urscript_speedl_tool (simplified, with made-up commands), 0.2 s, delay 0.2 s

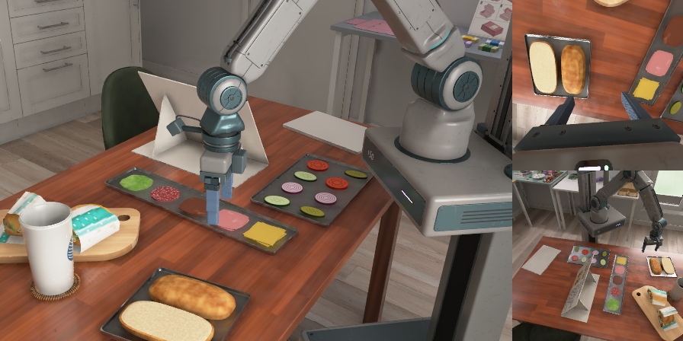R -39 545 931, 1 100 0, 20 0 98, 88. Base. Camera 717, 2 45 89, 100 -5 0

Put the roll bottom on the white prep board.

speedl(in_tool([0.035, -0.205, 0.104, -0.03, -0.02, 0.30]), a=5)
rq_move(51)
set_base([0.000, 0.000, 0.00])
